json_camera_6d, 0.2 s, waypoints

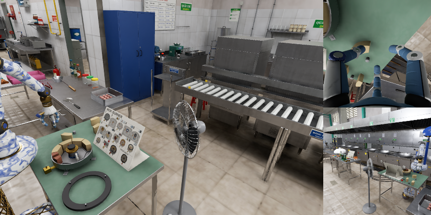R -799 119 1345, -4 89 45, -71 -34 62, 64, tips 0 -40 147, 35 20 147, -35 20 147. Base. Camera 880, 3 -90 -44
{"arm": {"position": [-0.799, 0.119, 1.345], "rotation": [-0.702, 0.296, -0.648, -0.712, -0.337, 0.616], "gripper": 0.064, "thumb": [0.000, -0.040, 0.147], "index": [0.035, 0.020, 0.147], "middle": [-0.035, 0.020, 0.147]}, "base": [0.000, 0.000, 0.000]}

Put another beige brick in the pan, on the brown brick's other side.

{"arm": {"position": [-0.747, 0.125, 1.353], "rotation": [-0.602, 0.340, -0.722, -0.798, -0.289, 0.529], "gripper": 0.064, "thumb": [0.000, -0.040, 0.147], "index": [0.034, 0.019, 0.147], "middle": [-0.035, 0.020, 0.147]}, "base": [0.000, 0.000, 0.000]}
